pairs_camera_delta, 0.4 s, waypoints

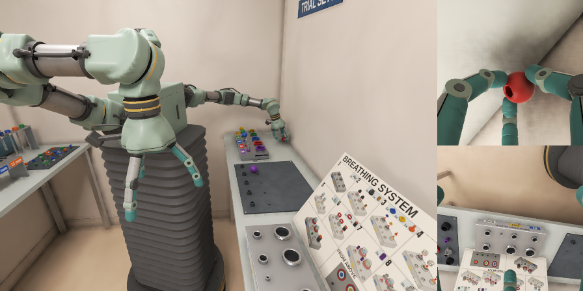R -122 83 452, 5 92 39, 31 -39 87, 142, tips 0 -82 147, 71 41 147, -71 41 147. L 412 -41 1464, 37 85 38, 37 -51 77, 28, tips 0 27 147, 11 -6 146, -23 -13 146. Base. Camera 583, -5 -92 -39

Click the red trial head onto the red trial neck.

R: position x=+0 y=+0 z=+0 rotation rx=+0.1 ry=+0.0 rz=+0.0 | L: position x=-23 y=+2 z=-5 rotation rx=-4.1 ry=-17.8 rz=+1.6 grip=-15 thumb thumb_x=+0 thumb_y=-10 thumb_z=-3 index index_x=-12 index_y=+7 index_z=-7 middle middle_x=+12 middle_y=+7 middle_z=-5
